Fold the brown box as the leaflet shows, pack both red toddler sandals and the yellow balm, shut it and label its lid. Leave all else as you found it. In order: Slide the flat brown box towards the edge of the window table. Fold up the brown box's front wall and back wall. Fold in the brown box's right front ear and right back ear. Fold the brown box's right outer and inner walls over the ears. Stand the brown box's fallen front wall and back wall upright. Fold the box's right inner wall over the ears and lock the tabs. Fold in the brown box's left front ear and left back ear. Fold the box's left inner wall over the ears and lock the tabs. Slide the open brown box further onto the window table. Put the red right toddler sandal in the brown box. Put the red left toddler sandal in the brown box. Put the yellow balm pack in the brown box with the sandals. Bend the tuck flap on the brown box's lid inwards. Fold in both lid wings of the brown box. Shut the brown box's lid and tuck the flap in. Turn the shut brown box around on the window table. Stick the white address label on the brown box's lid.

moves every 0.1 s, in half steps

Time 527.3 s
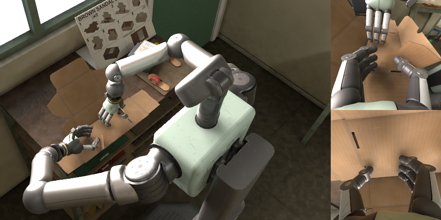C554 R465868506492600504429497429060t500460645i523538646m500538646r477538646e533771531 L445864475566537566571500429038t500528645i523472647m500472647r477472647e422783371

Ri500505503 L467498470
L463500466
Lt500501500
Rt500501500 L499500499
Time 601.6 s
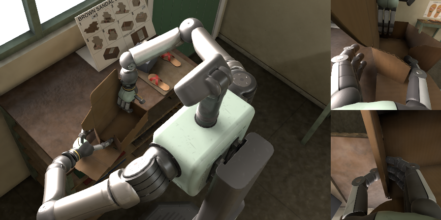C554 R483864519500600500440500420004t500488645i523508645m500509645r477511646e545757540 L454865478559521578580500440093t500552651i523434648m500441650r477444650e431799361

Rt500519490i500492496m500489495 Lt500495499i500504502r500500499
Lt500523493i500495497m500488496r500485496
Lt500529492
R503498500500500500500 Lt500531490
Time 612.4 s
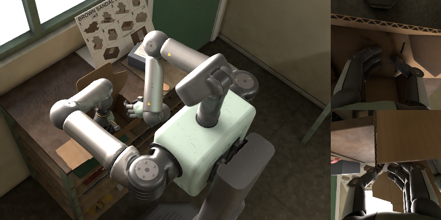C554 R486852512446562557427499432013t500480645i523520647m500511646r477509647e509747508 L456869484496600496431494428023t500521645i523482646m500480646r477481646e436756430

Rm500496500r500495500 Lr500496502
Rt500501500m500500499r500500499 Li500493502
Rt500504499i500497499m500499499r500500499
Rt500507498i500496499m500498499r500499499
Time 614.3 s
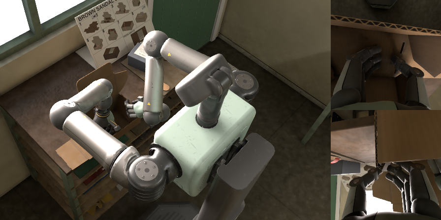C554 R486852512446562557427499432008t500484644i523519646m500509646r477505646e509747508 L456869484496600496431495428020t500521645i523481646m500483647r477481646e436756430

R507502505494500505500e516504526
R508502506493500507500t500506498i500493498m500493498e522506536
R510504508493500507500e521504532 Li500493503
R508508506m500492497e513506520 Lm500491502
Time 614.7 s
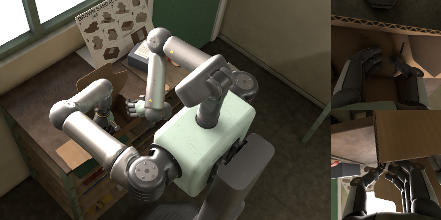C554 R487852513443561554427493432007t500486644i523518646m500511647r477503645e513748514 L455869484496600496431495428020t500521645i523481646m500482647r477480646e436756430

R507510505t500503499m500490496e506510513
R507512505500500500500m500489495 Lr500496502
R507514505
R507512507m500489496
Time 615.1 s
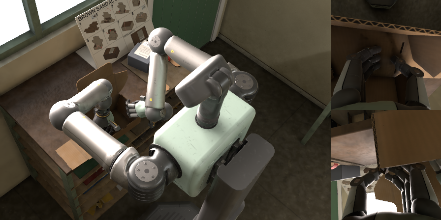C554 R487854513441561553428490432009t500486644i523519647m500512647r477503644e514750515 L455869484496600496431495428024t500521645i523481647m500479647r477480647e436756430

R508510506m500489496r500499500
hold
Rm500488495 Lm500495502r500497502
hold
Lm500496503
Rm500489496
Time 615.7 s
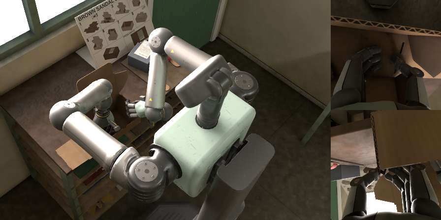C554 R486854513441560553428490431009t500486644i523519647m500512647r477503644e514750515 L455869484496600496431495428023t500521645i523481647m500480647r477482647e436756430

R510512505 Lm500496503
R510516505 Lr500495502
R508518503t500506498i500494499m500492498 Li500494503
R510522502 Lm500494502
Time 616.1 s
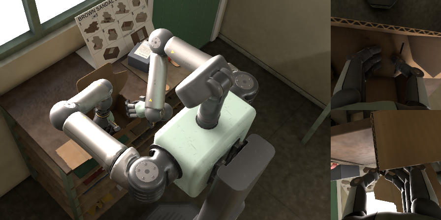C554 R486854513440560554428490431010t500485644i523519647m500512647r477503644e514751515 L456869484496600496431495428021t500521645i523481647m500482647r477481647e436756430

R510524502499502496500r500500501e504516504
R510526502e507516507
R511526503
R513526502
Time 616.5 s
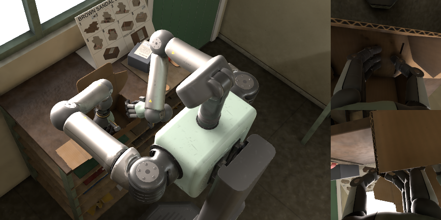C554 R486854513440559554428490431010t500485644i523519647m500512648r477502643e514753516 L456869484496600496431495428022t500521645i523482647m500481647r477481647e436756430

Lm500494502
hold
Li500492502
hold
L499518496r500495501
L490482498496506501500
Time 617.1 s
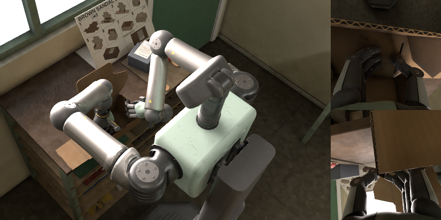C554 R486854513440559554428491431010t500485644i523519647m500512648r477502642e514753516 L456869484496600496431495428022t500521645i523480647m500480647r477481647e436756430

R513524499 L483440502496512501500t500501500i500493502m500493502r500493501
L487414506499508501500t500505500i500496500m500495500r500496500
L499414501t500508500i500497498m500496498r500495499e492440488
L503420500t500511500i500495498m500494498r500494499e499446493
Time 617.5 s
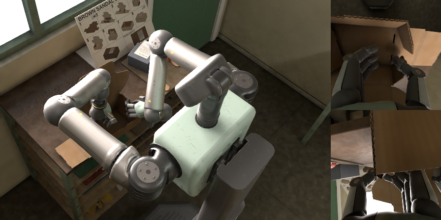C554 R486854514440559555428491431011t500483645i523519647m500511647r477500641e514753516 L453854484496600496427494432033t500524645i523473648m500473648r477475648e434745427

L501426499500500500500t500512500i500493499m500492499r500491499e495454486
L487450482508488488500t500513500i500490500m500490500r500489500e466476445
L471478462514474474500t500513500i500489500m500489500r500488500
R509522495 L464494449519466467500t500513500i500488500m500488500r500488500
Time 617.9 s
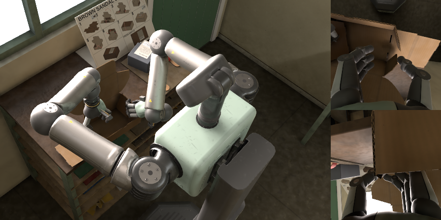C554 R486854514440559554428491431011t500482645i523519647m500511647r477500641e514753516 L449842478508600503437508423059t500539645i523462647m500462647r477462647e427740415

L463498445520466466500t500513500i500488500m500488500r500488500
L467496446520466466500t500513500i500488500m500488500r500488500
L470496449519466467500t500513500i500488500m500488500r500488500
L470496449519466467500t500513499i500488499m500488499r500488499
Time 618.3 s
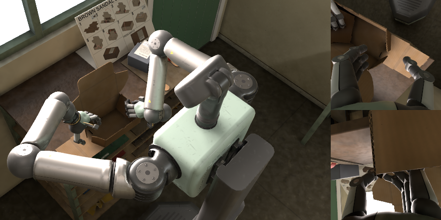C554 R485854513440559555428491431011t500482645i523518647m500511647r477500641e514753516 L442841466529593523464533413087t500553645i523448647m500448647r477448647e416747384

L468498450519466467500t500514499i500488499m500488499r500488499
L475514461513468461500t500512500i500488500m500488500r500488500
L483530472506470456500t500512500i500488500m500488500r500488500e505536444
L487538480504472453500t500513500i500490500m500490500r500492501e506540462
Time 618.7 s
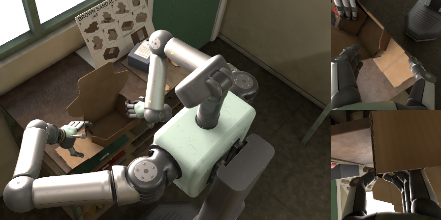C554 R486854513441559555428491431011t500482645i523518647m500511647r477500641e514753516 L438844458545581538494545411112t500565645i523435647m500435647r477435647e416756363

L489536483504474453500t500512499i500489499m500489499r500489499
L490538480501472453500t500512497i500489497m500489497r500489497
L487534480502472455500t500511495i500488495m500488495r500487494
L490538477502472455500t500513493i500489493m500489493r500488493
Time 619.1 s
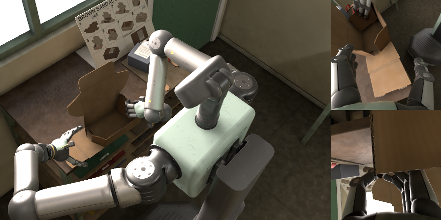C554 R486854513441559555428491431011t500482645i523518647m500511647r477500641e514753516 L435853453562558553533542415126t500580642i523420644m500420644r477420643e419766356

L491536481502472455500t500515491i500488492m500488492r500488492
L497534506499478457500t500514490i500488491m500488491r500488491
L503532533495484459500t500513489i500487491m500487491r500487491
L506530548492486459500t500509492r500491494
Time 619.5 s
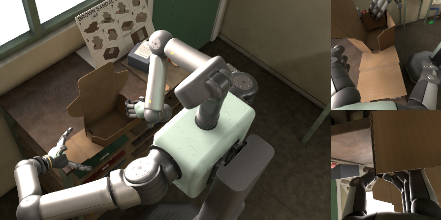C554 R486854513441559555428491431011t500482645i523518647m500511647r477500641e514753516 L434860456569538562557525422126t500594632i523406634m500406634r477406634e421778358

L506528548491488460500
L505528547491488460500i500498499
L505526544492488461500
L510518534494492476500
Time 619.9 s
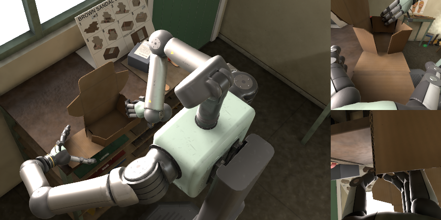C554 R486854513440559555428491431011t500482645i523518647m500511647r477500641e514753516 L435865465572522566567503426126t500598629i523403632m500404632r477403632e425791370

L513506523498496491500
L515500516
L516498515
L516500515
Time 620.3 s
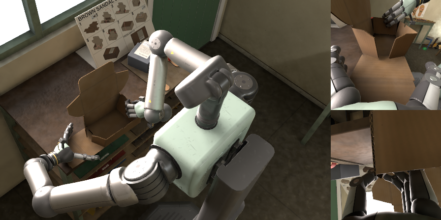C554 R486854513440559555428491431011t500482645i523518647m500511647r477500641e514753516 L438865469572520567568499427126t500598629i523402632m500404632r477403632e426794372

L516502515
L516500515
L516498515
L515498516
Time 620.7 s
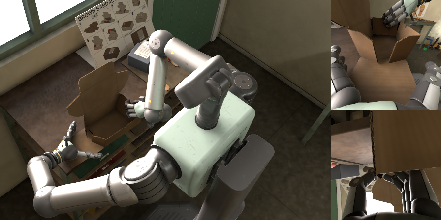C554 R486854513441559555428491431011t500482645i523518647m500511647r477500641e514753516 L442865472572520567568499427126t500598629i523402632m500404632r477403632e427795373

L515500516
L511500509
L504500504
hold
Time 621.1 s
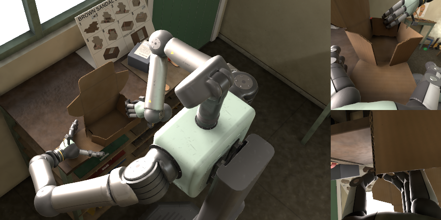C554 R486854513440559555428491431011t500482645i523518647m500511647r477500641e514753516 L443865473572520567568499427126t500598629i523402632m500404632r477403632e427796373

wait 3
L503500503
L501500504
L501500504
hold
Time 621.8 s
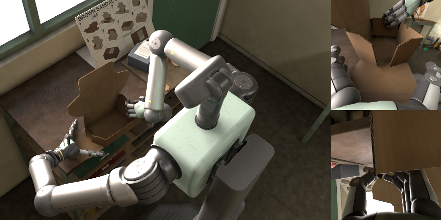C554 R486854513440559555428491431011t500482645i523518647m500511647r477500641e514753516 L443866474572520567568499427126t500598629i523402632m500404632r477403632e427796374

hold
L511498512
L519498521
L524498524
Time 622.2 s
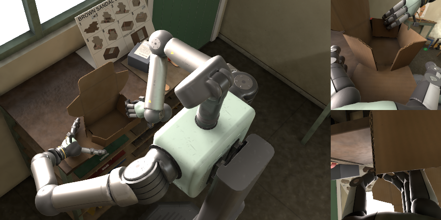C554 R486854513441559555428491431011t500482645i523518647m500511647r477500641e514753516 L445865476572520567568499427126t500598629i523402632m500404632r477403632e428796374

L523498522
L523498522e502500511
L522498521
L513498515
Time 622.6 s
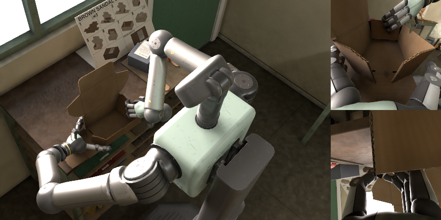C554 R485854513440559555428491431011t500482645i523518647m500511647r477500641e514753516 L450865481572520567568499427126t500598629i523402632m500404632r477403632e428797376

L505500506
hold
hold
Rt500512495i500493498m500492497r500501503 Lt500497503i500504502m500504502r500504502
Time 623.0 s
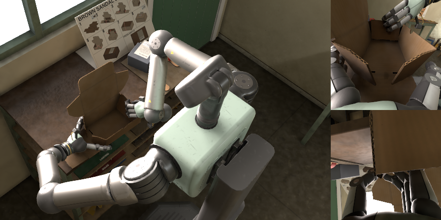C554 R485854513440559555428491431011t500482645i523518647m500511647r477500641e514753516 L450865481572520567568499427126t500598629i523402632m500404632r477403632e429797376

L503500503t500494506i500508505m500508505r500508505
R512522495 L504498504t500490508i500510507m500510507r500511507
Lt500488509m500511508r500511508
Lt500487509i500499499m500512508r500511508
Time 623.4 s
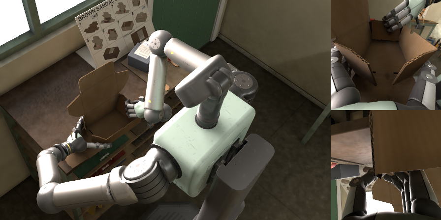C554 R485854513441559555428491431010t500482645i523518647m500510647r477499641e514753516 L450865481571520567568499427126t500589636i523408636m500413639r477414639e429797376

L506500503t500487508i500497497m500501500r500511507
R510522493 L507502502t500498501i500498499m500502501r500499499
L506502503t500499500m500503501r500498498
L503502503i500501501m500506503
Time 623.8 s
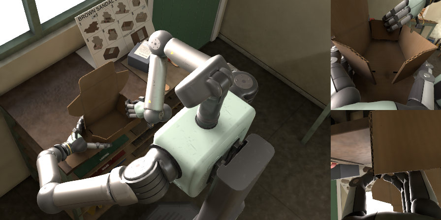C554 R485854513441559555428491431011t500481645i523517647m500509647r477499641e514753515 L450865481572520567568499427126t500586638i523405634m500413639r477416640e429797377

L501502501t500496502i500505502m500509505r500504501
L501502501
L503502500t500495503i500504502r500503502
L503502500t500495503
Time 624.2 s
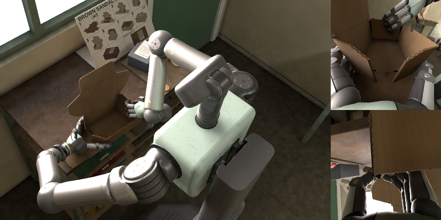C554 R485854513441559555428492431011t500481645i523517647m500509647r477499641e514753515 L450866481572520567568499427126t500585639i523410636m500415640r477418641e429797377

Lt500494503m500508504r500502501
Lt500494503i500502501r500503502
Lt500494503i500503501m500509504
Lt500493504i500503502r500504502
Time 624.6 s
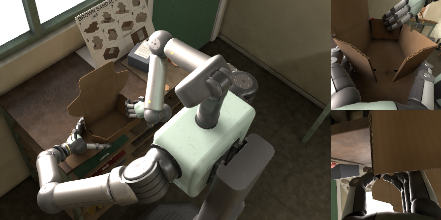C554 R485854513441559555428492431010t500481645i523517647m500509647r477499641e514753515 L450866481572520567568499427126t500584639i523411636m500415640r477418642e429797377

Li500503502m500510505r500505502
Lt500492504
R510518496t500510496i500496498m500496498r500504504 Lt500490505i500503502
R510514496t500508497r500505504
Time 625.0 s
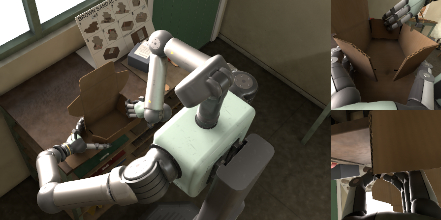C554 R485854513441559555428492431011t500481645i523517646m500509647r477499641e514753516 L449866480572520567568500427126t500584639i523412637m500416641r477420643e429797377

R509510495t500507498i500497499m500497499r500505505
R509506495t500506498i500498500m500497499r500506505
R507506496t500505498
Rm500497499
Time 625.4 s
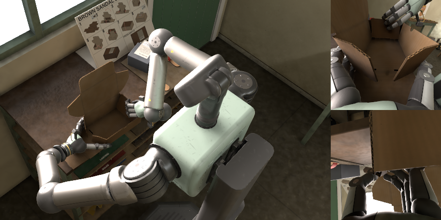C554 R486854513442560554427491432011t500481645i523518647m500510647r477499642e514752516 L449866481572520567568500427126t500584639i523412637m500417641r477420643e429797376

Rt500504499i500497499
hold
Rm500498499
Ri500498499
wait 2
R506506495t500502500i500499500m500499500r500503502 Lt500489506i500504502m500510505r500505503
R503502494t500499500i500500501m500499500r500499500 Lt500488506m500511505r500506503
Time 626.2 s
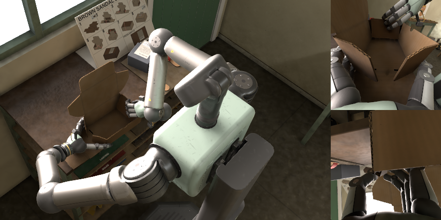C554 R486854513442561554427491432012t500481645i523518646m500510647r477499642e514751516 L449866480572520567568500427126t500585639i523412637m500417641r477421643e429797376

R502500493i500501500m500501500r500501500 L503498503t500487506i500504502
R502498493 Lt500488505i500504503m500511505r500506503
R502496493t500500499i500501500m500502500r500503501 Li500504503m500508504r500507503
R500494494i500501500m500502500r500503501 L501498499r500508503
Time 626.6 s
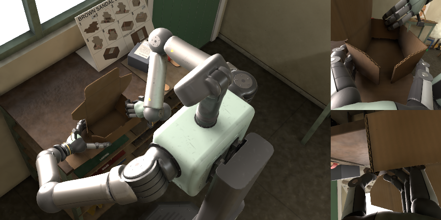C554 R486854513442561554427491432016t500477646i523519647m500511647r477500642e514751516 L449866481572520567568499427126t500579642i523417640m500423644r477423644e429797376

Rt500497499i500505500m500505500r500505501 Lt500490504i500504502r500509503
Lm500508503r500510504
Ri500505499 Lt500490504i500503501
Ri500502500r500502500 Lt500488505i500504502m500509504r500510504
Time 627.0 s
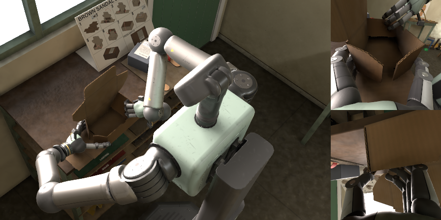C554 R485853513442561554427491432027t500471646i523524647m500516647r477504643e514750516 L449866480572520567568499427126t500578643i523420642m500425645r477425645e428797376

R503498494t500504499 Lr500510504
Rt500503499i500499500m500504500r500516504 Lt500492503i500501501m500504502r500506502
Rt500503499i500495500 Lt500490504i500502502m500504501r500502501
Rt500505498i500498499m500497499r500503502 Lt500506498i500501502m500494497r500491497
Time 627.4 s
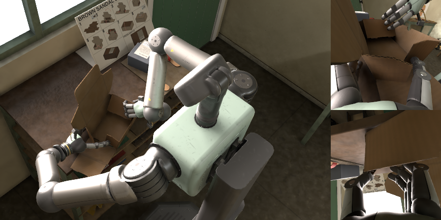C554 R485853512442561554427491432029t500471646i523525647m500517647r477511645e514750516 L449866481572520566568499426122t500571646i523423643m500431648r477433649e428797377

Rt500509498i500496499m500493499r500494500 Lt500510496m500492497
Rt500514496i500494498m500490498r500489498 Lt500512495i500500501r500492497
Rt500515495i500493498m500492497r500491497 Lt500509496
Rt500511497m500495498r500495498
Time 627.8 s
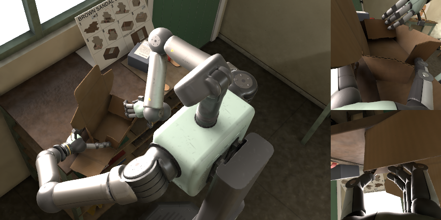C554 R485853512442561554427491432019t500476644i523522646m500512646r477507645e514750516 L449866481572520567568499427126t500580643i523423645m500424645r477424646e429797376

Ri500493498m500495498r500497499
R503500497i500495499m500495499
Lt500498501
Rr500499500 L503498500t500497501
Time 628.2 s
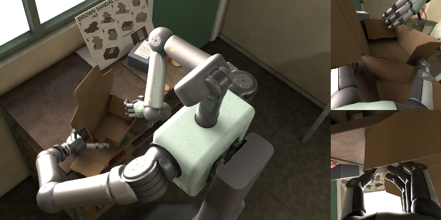C554 R485853512442561554427491432017t500477644i523521645m500511645r477505644e514750516 L449866481572520567568499427126t500584641i523423645m500424645r477424645e429797376

Lt500496502
Rt500506498i500497500m500497499r500501501 Lt500496502
Rt500504499i500498500m500498499r500502501 Lt500496502
Rt500502500i500499501m500499500r500503502 Lt500496502
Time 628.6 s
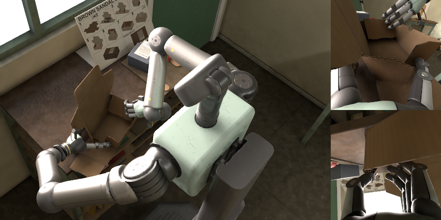C554 R485853512442561553427491432017t500476644i523521646m500511646r477505645e514750516 L449866481572520567568499427126t500580643i523423645m500424645r477424645e429797376

Rt500501500i500499500
Rt500501500i500499500m500499500r500502501 Lt500497501
Rt500501500i500499500m500499500r500502501
L499496496t500501499i500498498m500497498r500497498
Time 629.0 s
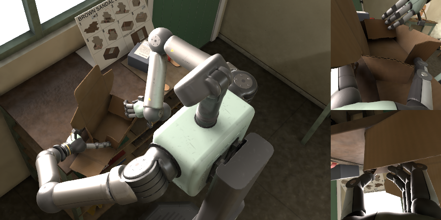C554 R485853512442561554427491432020t500475645i523522646m500512646r477507646e514750516 L449866481572520567568499427126t500577644i523423645m500424645r477424645e429797376

Rt500501500m500500501 L485492484t500506496i500494496m500494496r500494496
Rt500501500i500499500r500501500 L473488473t500511492i500491494m500491494r500491494
L469488469t500514491i500489493m500489493r500489493
Rt500501500 L480490469500496500500t500514491i500488492m500488492r500488492
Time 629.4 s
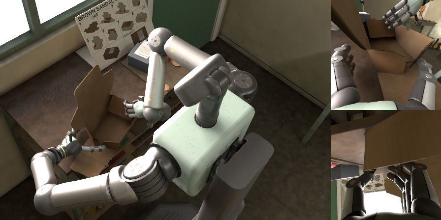C554 R485853512442561554427491432021t500474645i523523647m500513647r477508646e514750516 L445864477572520567568499427126t500583640i523417641m500417641r477418641e427795373

Rr500501500 L500496473500486500500t500513491i500487492m500487492r500487492
Ri500500499m500500499 L518500475500476500500t500511491i500488492m500488492r500487492
Rt500501499 L524500473501472501500
L524502473501472501500
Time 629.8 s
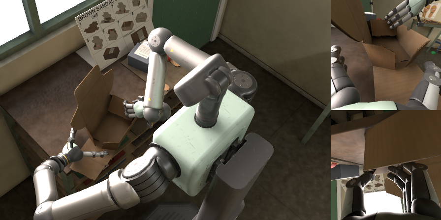C554 R485853512442561554427491432021t500474645i523523646m500512646r477509646e514750516 L445864470561521577579500438126t500598629i523402631m500402631r477401631e430797357

Ri500499500 L522502474500472500500r500499499
L521502475500472500500
L522502477500472500500
L525500483500478500500
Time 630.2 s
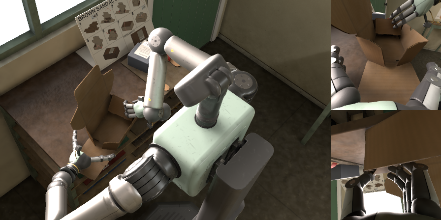C554 R485853512442561554427491432021t500474645i523524646m500513646r477509646e514750516 L449864465545521587589500454126t500600627i523401631m500402631r477400630e437799342

L527500497501488501500e511504485
Ri500498500 L525498510
hold
L506500503
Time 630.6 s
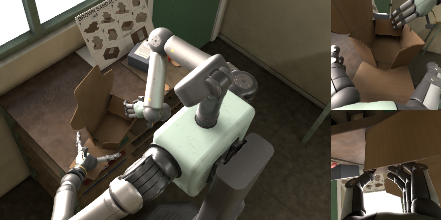C554 R485853512442561554427491432021t500474645i523524647m500513646r477509646e514750516 L454864465538521590592500461126t500600627i523401631m500402631r477400630e438799340

hold
hold
hold
Ri500499500
L503498497
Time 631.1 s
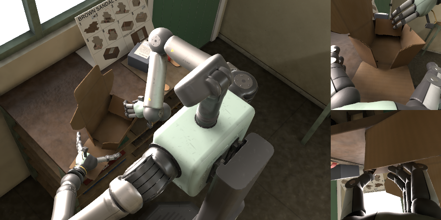C554 R485853512442561554427491432022t500474645i523523647m500513646r477509646e514750516 L454864465538521590592500461126t500600627i523401631m500402631r477400630e439800340

hold
hold
hold
R504504502495496491500t500501500i500499500 L504498502
R503506503489492483500t500501500i500499500e557434556
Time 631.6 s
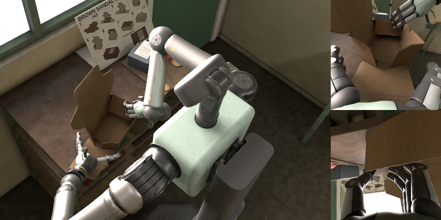C554 R485853512443564552428492431022t500473645i523524647m500513646r477509646e516747518 L454864465538521590592500461126t500600627i523401631m500402631r477400630e439799340

R500506503485490478500t500499500i500501500e563434557 L505498506
R499508501483488472500m500500499r500501500e571444554
R497510500479484468500t500499500i500501500r500502500e579464557 L503498506
R494512500477484466500i500501500m500499499r500503500e581488556 L503498506
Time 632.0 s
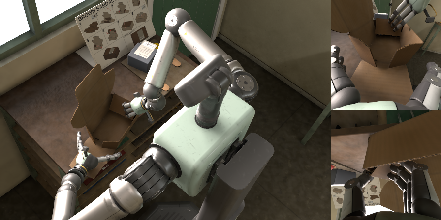C554 R485856512453579540433498426030t500470645i523525647m500517647r477510646e531737530 L454864466538521590592500461126t500600627i523401631m500402631r477400630e439800340

R494512503476484465500t500500499i500502500m500499499e570508547 L504498507
R496514504476484465500m500498499e555522537 L505500506500502500500
R495514507477484466500m500496499r500499499e536532524 L504500504
R495516507479484465500t500502499i500498499m500498499r500498499e519538515 L503498506
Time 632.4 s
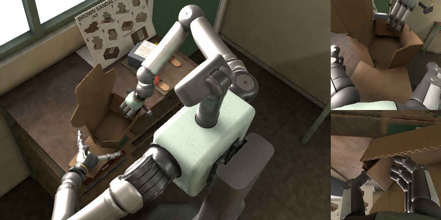C554 R483859513472594520443500418036t500466645i523527647m500520647r477516647e543740538 L455864467539521590592500460126t500600627i523401631m500402631r477400630e438800341

R498516507478484464500t500504499e503542506 L503498506
R498518507478486464500t500509498i500495499m500496499r500494498e479532492 L503498506
R497520506479486465500t500511498r500492498 L504498504
R499514501487490477500m500494499 L503498503
